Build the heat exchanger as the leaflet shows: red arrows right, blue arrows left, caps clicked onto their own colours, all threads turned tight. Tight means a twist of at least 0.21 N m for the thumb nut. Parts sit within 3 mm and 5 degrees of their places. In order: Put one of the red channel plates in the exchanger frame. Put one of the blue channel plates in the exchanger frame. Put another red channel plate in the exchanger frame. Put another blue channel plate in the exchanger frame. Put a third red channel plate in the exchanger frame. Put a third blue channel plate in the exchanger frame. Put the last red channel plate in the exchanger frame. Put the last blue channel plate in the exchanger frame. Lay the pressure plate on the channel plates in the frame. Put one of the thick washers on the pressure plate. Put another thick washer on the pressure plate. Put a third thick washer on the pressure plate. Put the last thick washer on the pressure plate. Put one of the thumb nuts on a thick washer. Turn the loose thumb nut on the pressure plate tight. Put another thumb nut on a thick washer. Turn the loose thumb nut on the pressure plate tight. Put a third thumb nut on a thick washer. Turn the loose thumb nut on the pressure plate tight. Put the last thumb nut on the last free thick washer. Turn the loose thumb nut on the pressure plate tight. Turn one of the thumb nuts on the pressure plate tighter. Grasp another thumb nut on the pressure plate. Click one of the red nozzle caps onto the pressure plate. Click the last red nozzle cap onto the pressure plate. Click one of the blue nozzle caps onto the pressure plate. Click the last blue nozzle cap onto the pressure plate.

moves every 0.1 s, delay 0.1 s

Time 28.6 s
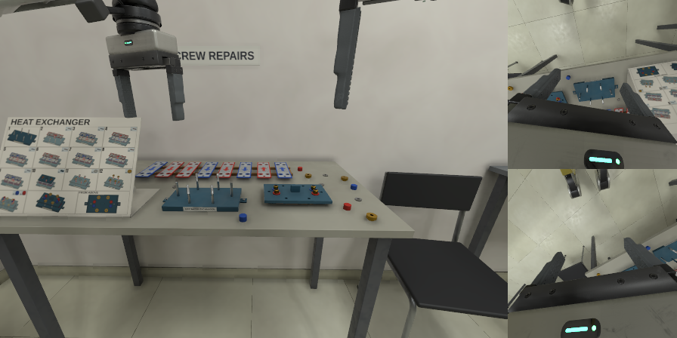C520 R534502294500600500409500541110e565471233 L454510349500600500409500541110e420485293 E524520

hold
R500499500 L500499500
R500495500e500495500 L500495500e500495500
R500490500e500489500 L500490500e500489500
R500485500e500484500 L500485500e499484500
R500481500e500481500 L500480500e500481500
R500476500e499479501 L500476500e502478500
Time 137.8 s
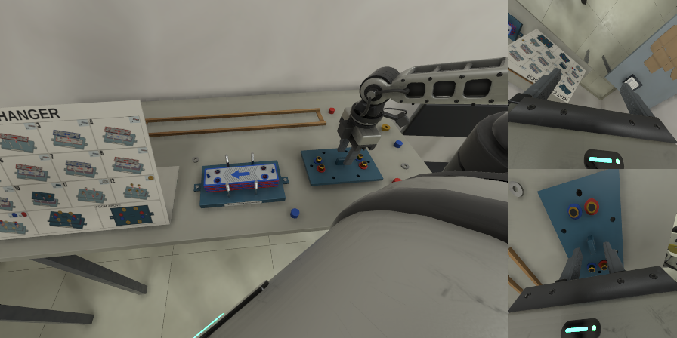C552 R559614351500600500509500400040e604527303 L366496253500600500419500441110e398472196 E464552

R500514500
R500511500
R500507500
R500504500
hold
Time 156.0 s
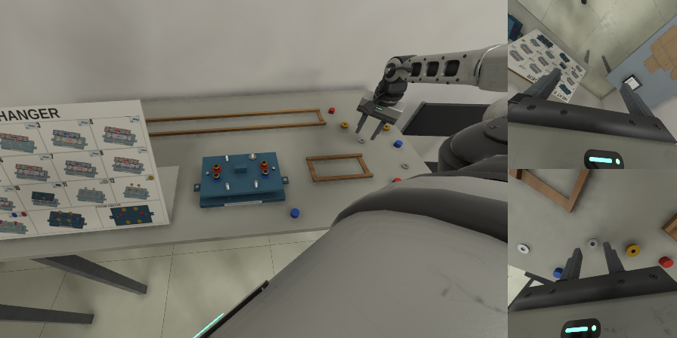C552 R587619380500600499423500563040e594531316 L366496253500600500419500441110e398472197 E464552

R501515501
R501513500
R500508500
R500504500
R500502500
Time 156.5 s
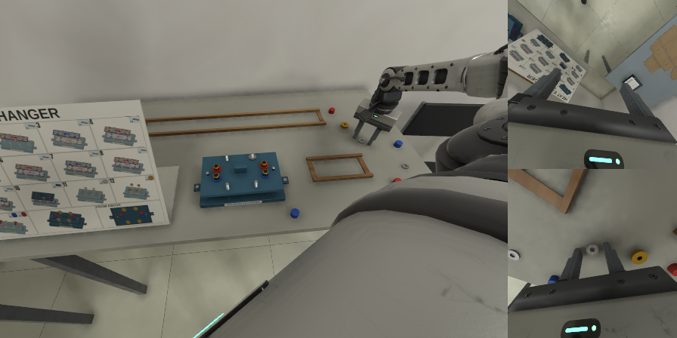C552 R587626380500600500423500564040e592534318 L366496253500600500419500441110e398472196 E464552

hold
hold
R500500500500500500460
hold
hold
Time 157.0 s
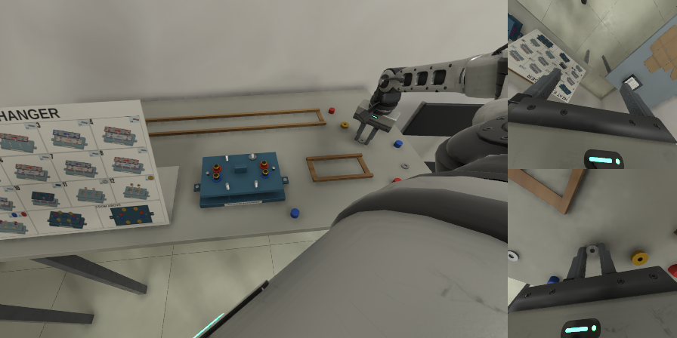C552 R587626380500600500423500564020e591534318 L366496253500600500419500441110e398472197 E464552

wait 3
R499496500
R497489499
R490477497
R483467495
R472459492
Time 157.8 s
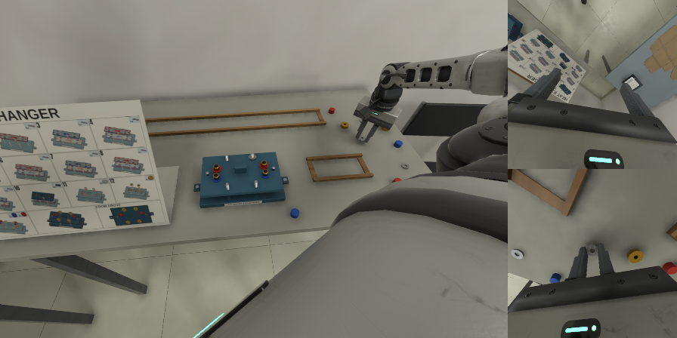C552 R585621380500600500423500564019e593532317 L366496253500600500419500441110e398472196 E464552

R464458489
R456465487
R450474485
R443486483
R439495482
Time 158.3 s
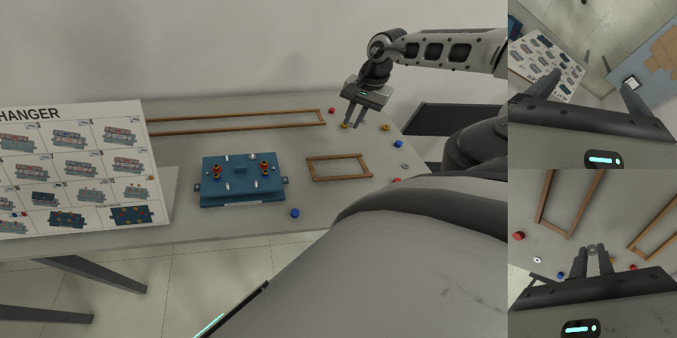C552 R565602374500600500423500564019e597527312 L366496253500600500419500441110e398472197 E464552

R437499482500500500500
R437500482
R437501481
R437500481e472513524
R437500481e467512525
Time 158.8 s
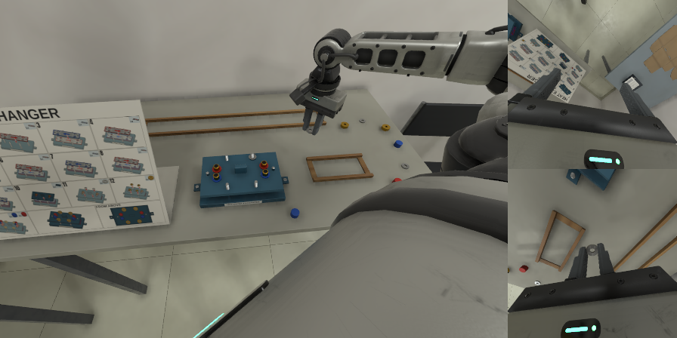C552 R532601364500600500423500563019e588533322 L366496253500600500419500441110e398472197 E464552

R438500482e462512525
R438501481
R438500481
R439501482
R443502483
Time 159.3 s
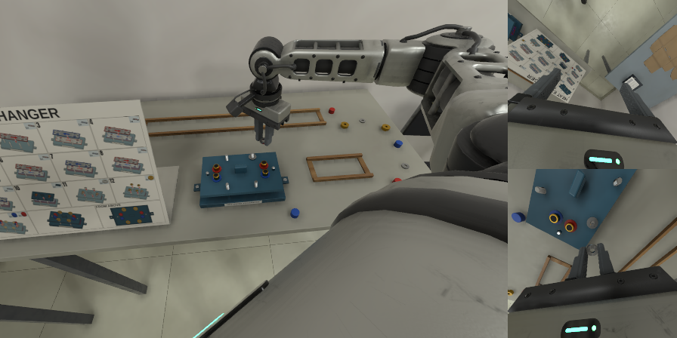C552 R498601354500600500423500564019e567540334 L366496253500600500419500441110e398472196 E464552

R454505487
R467506490
R481507494
R492506498
hold
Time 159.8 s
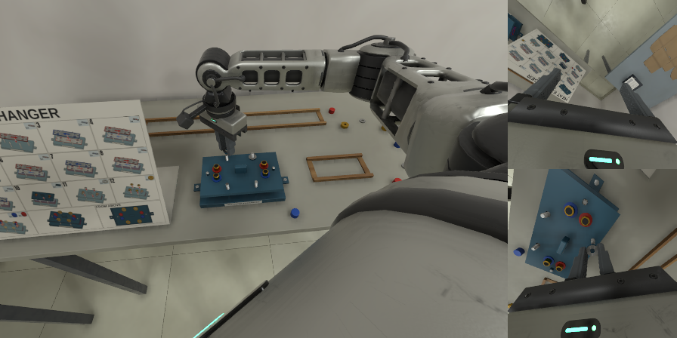C552 R476603347500600500423500564019e548545339 L366496253500600500419500441110e398472197 E464552

R500502500
hold
hold
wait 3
R500501500
R500502500
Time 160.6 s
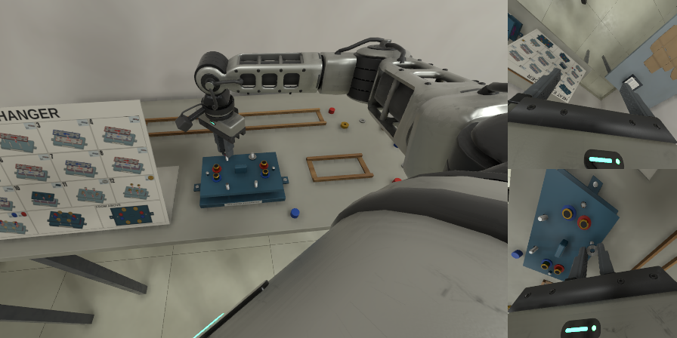C552 R476604347500600500423500564019e547545339 L366496253500600500419500441110e398472197 E464552

R500505499
R500508499
R500510500
R500510500
R500509500
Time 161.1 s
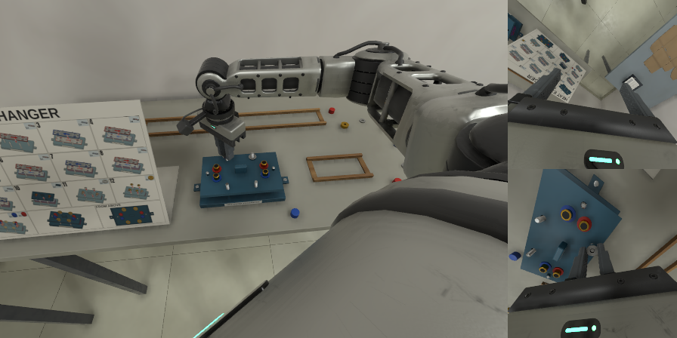C552 R476607347500600500423500564019e547546338 L366496253500600500419500441110e398472197 E464552

R500508500
R500505500
R500503500
hold
hold
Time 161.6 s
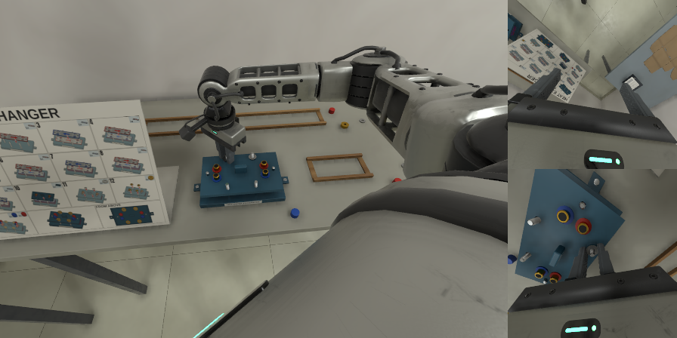C552 R476611347500600500423500564019e547548338 L366496253500600500419500441110e398472197 E464552

hold
R500500500500500500510
hold
hold
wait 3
R500495500
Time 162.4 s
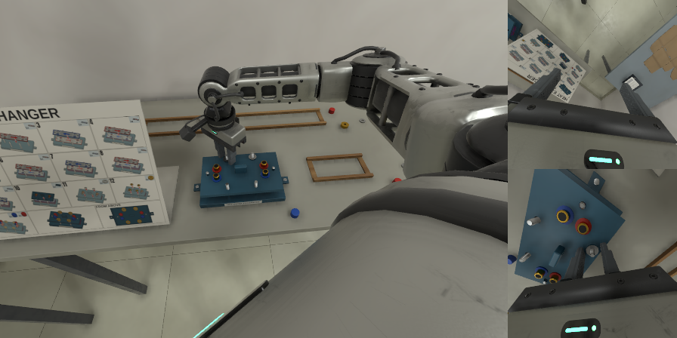C552 R476611347500600500423500564029e547548338 L366496253500600500419500441110e398472197 E464552

R500490500
R501481501
R505475502501501499500
R514476507
R525482513502502498510
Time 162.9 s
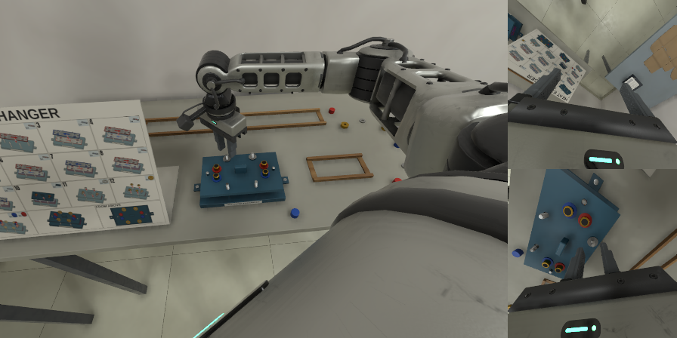C552 R477602348501600501423500564029e548545339 L366496253500600500419500441110e398472197 E464552

R538492520503504497500
R549501525504505496500
R554506527505505496500
R556508528505505495500
R557508528504505495500
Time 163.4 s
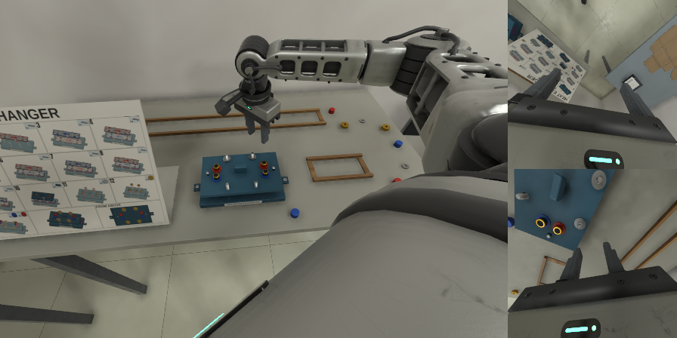C552 R501601360507599508428500570039e564540336 L366496253500600500419500441110e398472197 E464552

R556508528504505495500
R556508529505505495500
R556508528505505495500
R557507528505506495500
R557507528504506495500
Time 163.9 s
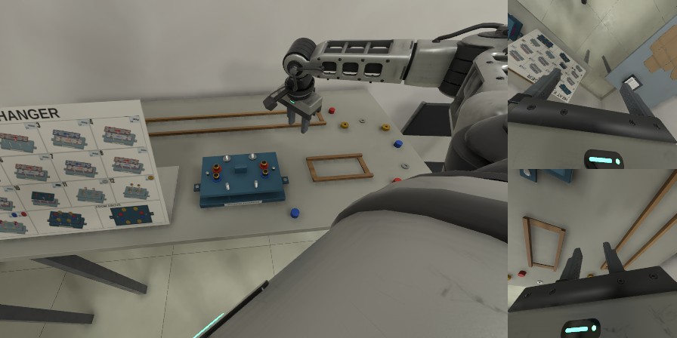C552 R531605375517598514435500576039e579537328 L366496253500600500419500441110e398472197 E464552

R556507528504505494500
R556508528504505494500
R556507528504505495500
R557507528504505495500
R556507528504505494500
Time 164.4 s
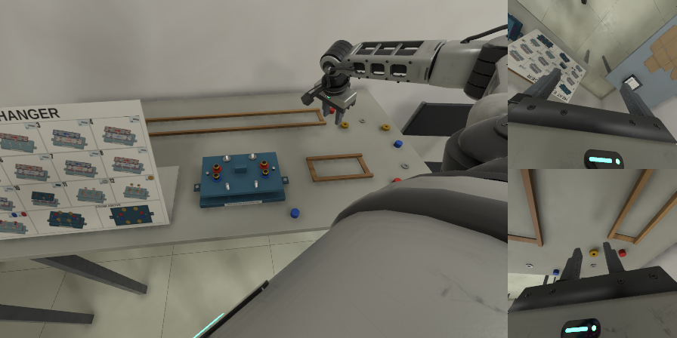C552 R562609390528594519443500582039e586535324 L366496253500600500419500441110e398472197 E464552

R555507527504505494500e497501502
R554508527504505494500e492503506
R552508526504505495500
R542509521503504496500
R530509515502503497500
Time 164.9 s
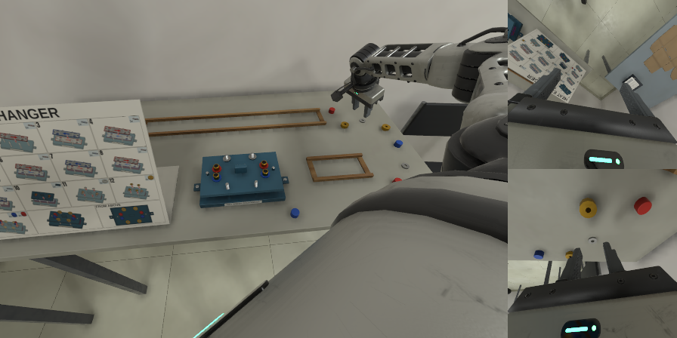C552 R591613404539589522451500587039e583537326 L366496253500600500419500441110e398472197 E464552

R516508509
R506506505501500499500
R501504502
hold
hold
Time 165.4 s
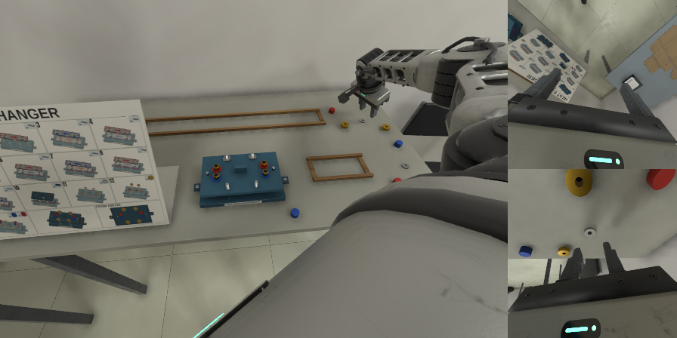C552 R598616407541588522453500588039e578541328 L366496253500600500419500441110e398472197 E464552

hold
R500500500
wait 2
R500503500
R500506500
R500511500
R499515500
R500515500
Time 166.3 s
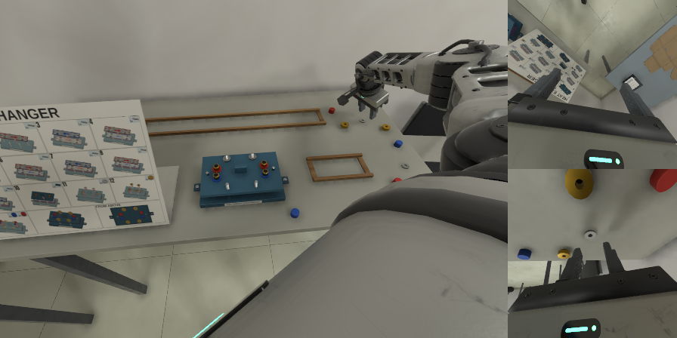C552 R598619407541588523453500588039e577542329 L366496253500600500419500441110e398472197 E464552

R500513500
R500509500500501500500
R500505500
R499501500500500500500
R500500500
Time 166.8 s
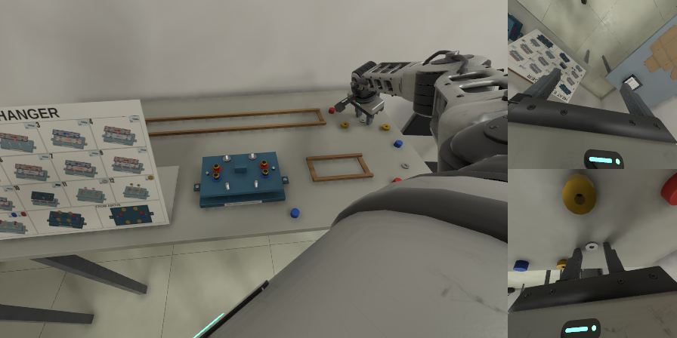C552 R598625407542588522453500589039e573546330 L366496253500600500419500441110e398472197 E464552

hold
hold
hold
R500500500500500500460
hold
hold
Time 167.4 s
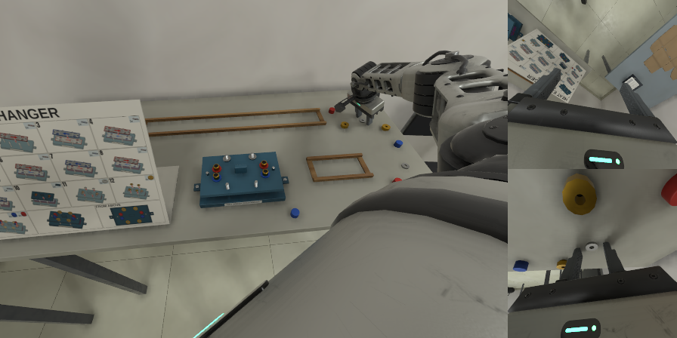C552 R598625407542588522453500588032e574546330 L366496253500600500419500441110e398472197 E464552

hold
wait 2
R499496499
R496492497
R487487491
R477485484500499500500
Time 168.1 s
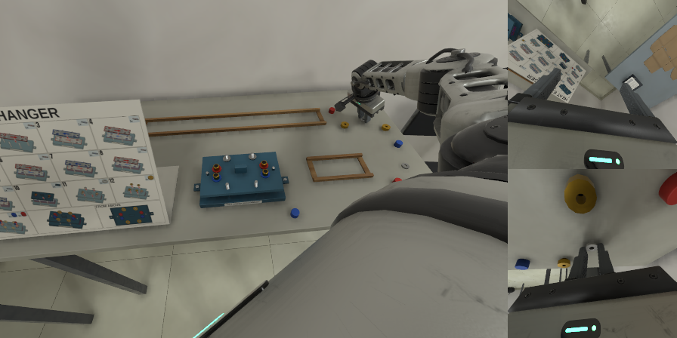C552 R597623407542588522453500588019e575544329 L366496253500600500419500441110e398472197 E464552

R465485475
R455486468500499500500
R449488464499498500500
R447489462499498500500
R446489462
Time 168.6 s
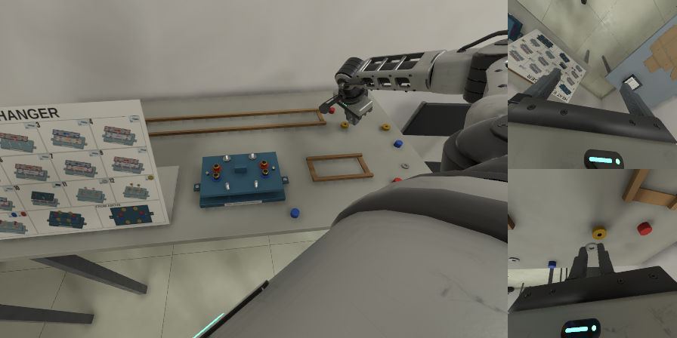C552 R577615393541588524451500587019e586536323 L366496253500600500419500441110e398472197 E464552

R446489462500499500500
R446490462499498500500
R446490462499498500500
R445490463499498500500
R445490463e477507516
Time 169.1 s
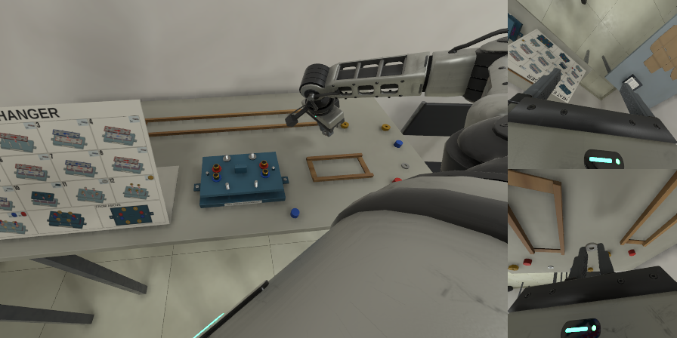C552 R549609373541588525448500586019e585536324 L366496253500600500419500441110e398472197 E464552

R446490462499498500500
R447489462
R447490462500499500500
R446490463500498500500
R446490463e449501518
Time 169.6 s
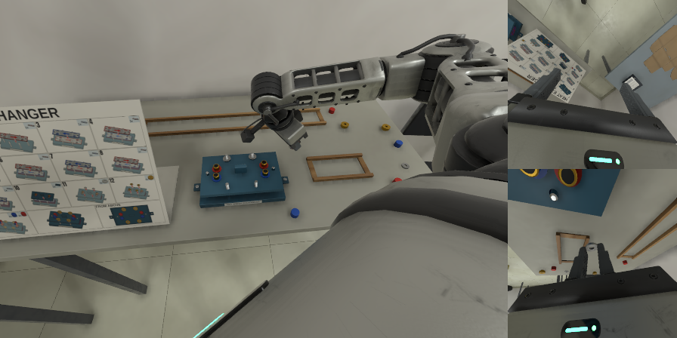C552 R520604353540588526446500584019e569542333 L366496253500600500419500441110e398472197 E464552

R447489463499498501500e442488517
R447489463e437479514
R449491463500499500500e435474509
R454495467500499500500e438474502
R462500473e448475497
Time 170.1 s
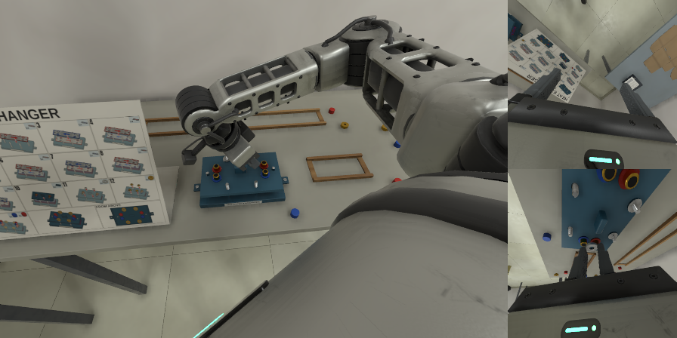C552 R491598333539588527443500582019e537536341 L366496253500600500419500441110e398472196 E464552

R475507482499499501500e464483495
R486512490e479491496
R494511496
R498508499
hold
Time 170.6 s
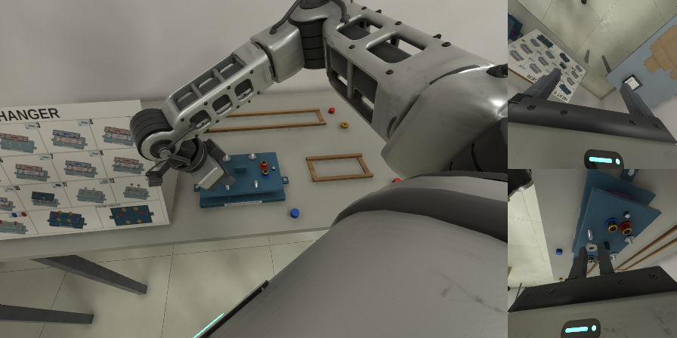C552 R479602324538588527442500582019e519529339 L366496253500600500419500441110e398472196 E464552

R500502500
hold
hold
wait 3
R500501500
R500503500
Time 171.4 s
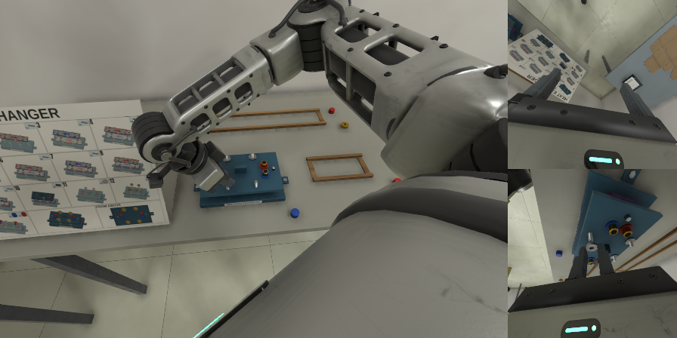C552 R479603324538588527442500582019e519530339 L366496253500600500419500441110e398472197 E464552

R499505500
R499507500
R499510500
R500511500
R500510499
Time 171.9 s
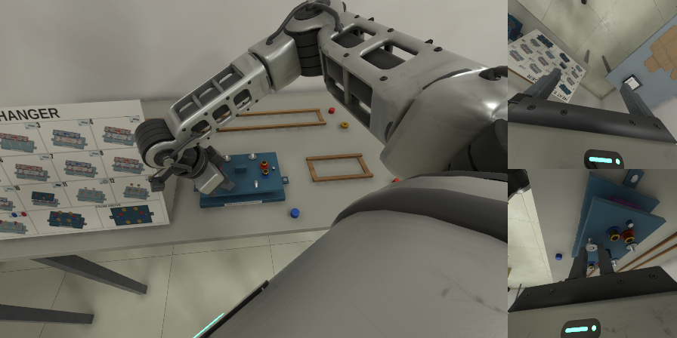C552 R479607324538588527442500582019e518531339 L366496253500600500419500441110e398472197 E464552

R500508500
R500506500
R500504500
hold
hold
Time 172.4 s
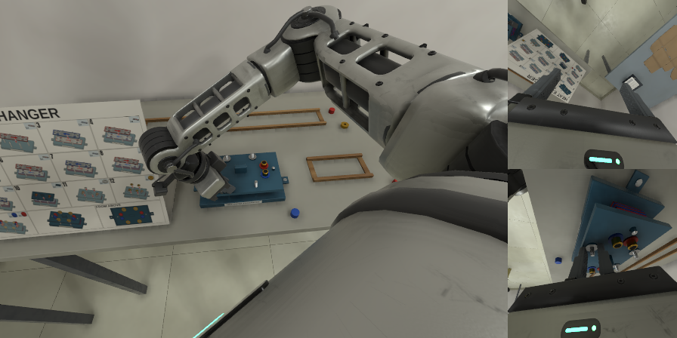C552 R479610324538588527442500582019e518534338 L366496253500600500419500441110e398472197 E464552

hold
R500500500500500500510
hold
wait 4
R500495500
R500489500
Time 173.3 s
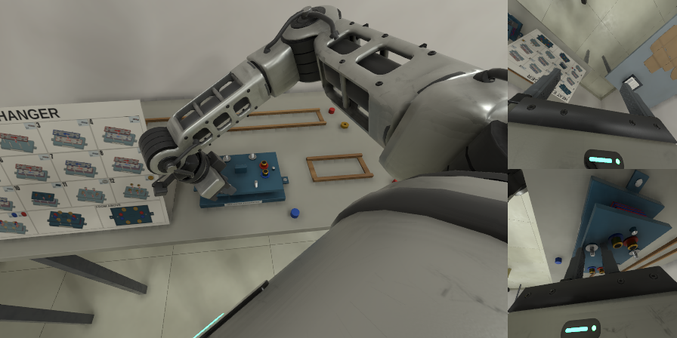C552 R479610324538588527442500582029e518534338 L366496253500600500419500441110e398472197 E464552

R502481501
R507475502
R519475504499502501500
R532480506498504503510
R547489510497505504500
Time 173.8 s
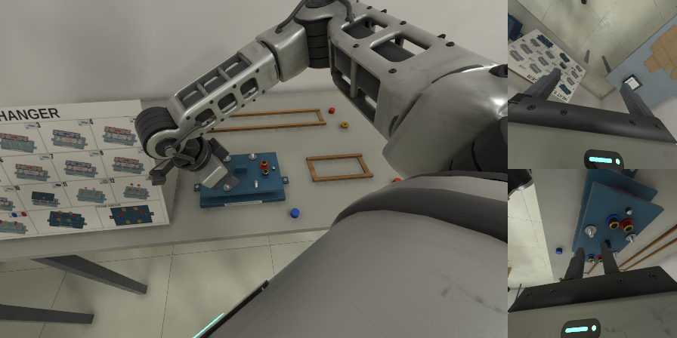C552 R483600325538589526443500582029e523528340 L366496253500600500419500441110e398472197 E464552

R557497512497506504500
R563502513497507505500
R564503513497507505500
R564503513497507505500
R564502513497507505500
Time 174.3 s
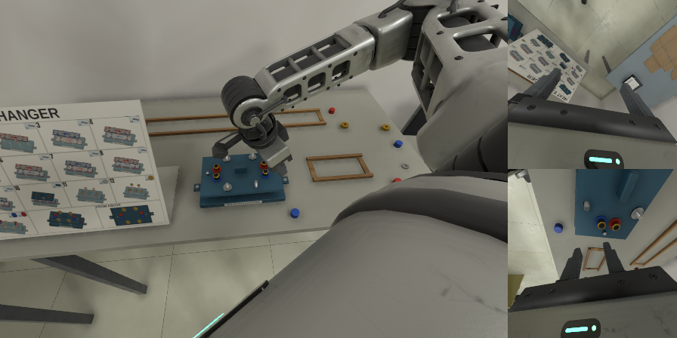C552 R512598331532593517452500588039e562526337 L366496253500600500419500441110e398472196 E464552

R564502514497507505500
R565502514498507505500
R565503514498507506500
R565503513498507506500e542511434
R565502514498507505500e531513439
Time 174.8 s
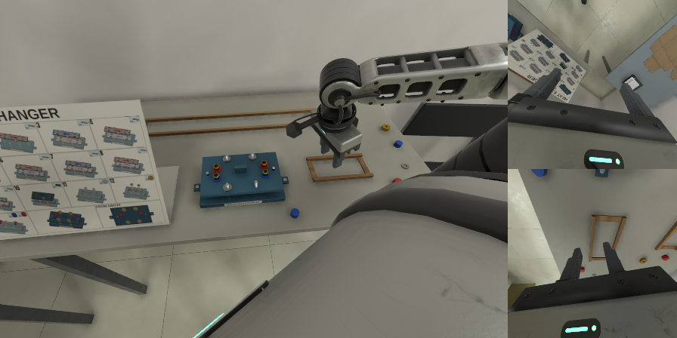C552 R546599338523597509464500593039e600529309 L366496253500600500419500441110e398472197 E464552

R564502514498507505500
R564503514498507505500
R563503513498507506500e508505468
R562505513499507506500e505505476
R560508514499507506500e502506487
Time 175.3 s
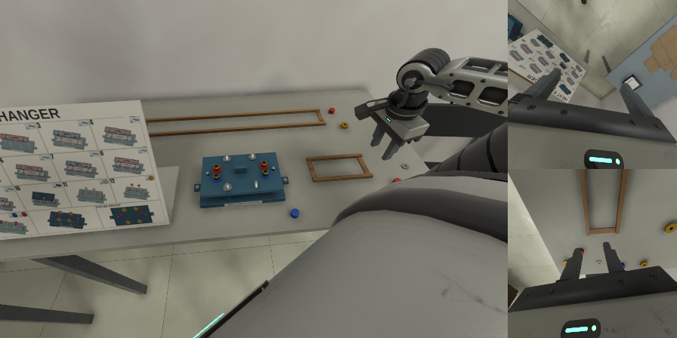C552 R581601345513599503476500597039e611534283 L366496253500600500419500441110e398472196 E464552

R555517513499506505500
R547526511499506505500
R536531508500505504500
R525531506500504503500e497507510
R513522504500502502500e497508508
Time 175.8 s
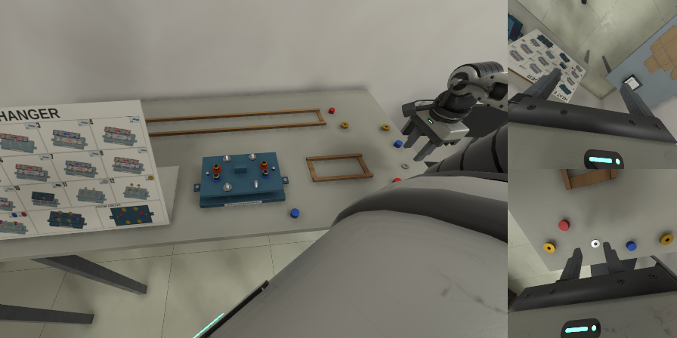C552 R608611351502600500488500599039e610536282 L366496253500600500419500441110e398472196 E464552

R505512502
R501505501
R500503500
hold
hold
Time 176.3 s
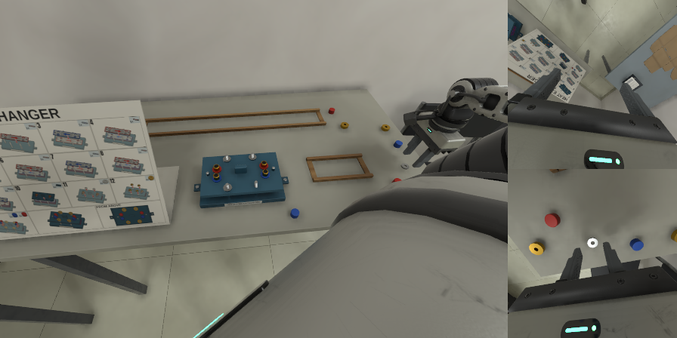C552 R612618352500600500490500599039e610538285 L366496253500600500419500441110e398472196 E464552

hold
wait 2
R500503500
R500506500
R501511501
R501514500
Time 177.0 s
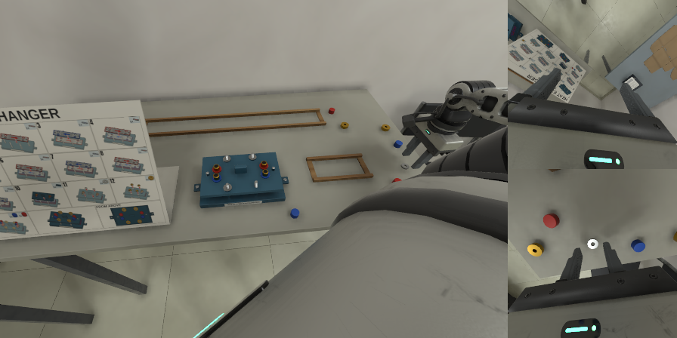C552 R612620352500600500490500599039e609538285 L366496253500600500419500441110e398472196 E464552

R500514500
R500512500
R500508501
R500505500500501500500
hold
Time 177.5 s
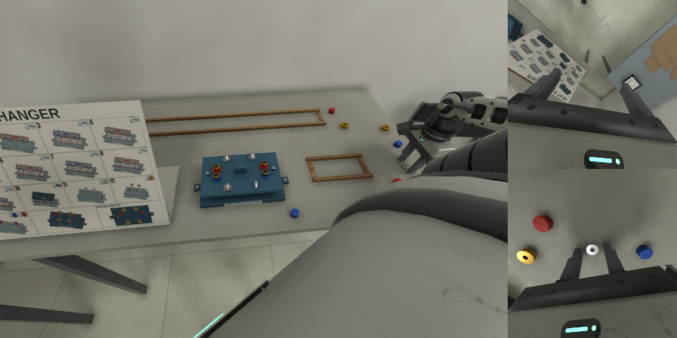C552 R612626352500600500490500599039e609539288 L366496253500600500419500441110e398472196 E464552

hold
hold
R500500500500500500461
hold
hold
hold
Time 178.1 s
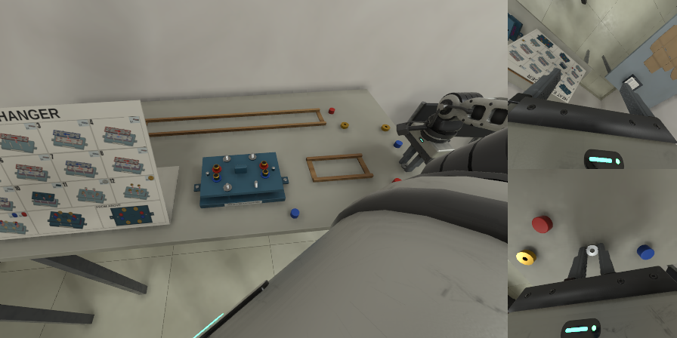C552 R612626352500600500491500600021e609539288 L366496253500600500419500441110e398472196 E464552

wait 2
R499495500
R497489499
R490478497e504497487
R481467496e504498484
R471459493
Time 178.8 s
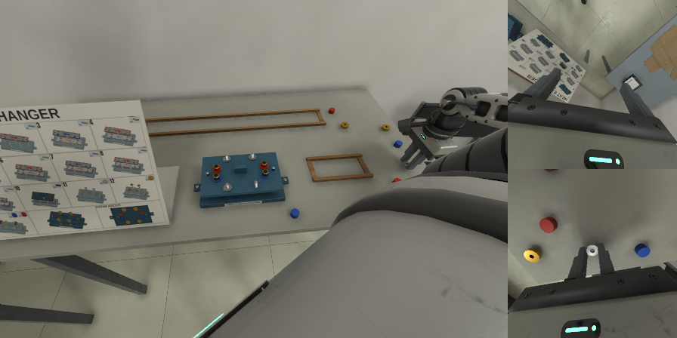C552 R610621352500600500491500600021e609538285 L366496253500600500419500441110e398473197 E464552

R462457491
R454465488e503494490
R447475487e501499497
R441487486e499500506
R436495486e498497514
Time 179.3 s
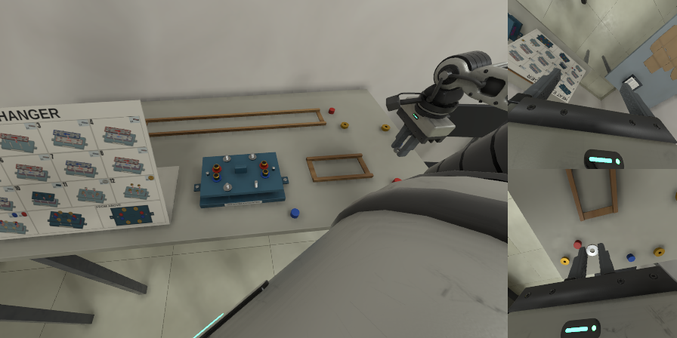C552 R589602347501600501491500600021e611535279 L366496253500600500419500441110e398473197 E464552

R434500484e495497523
R434500484e493497529
R434500484e489495537
R434500485e484492545
R434501485
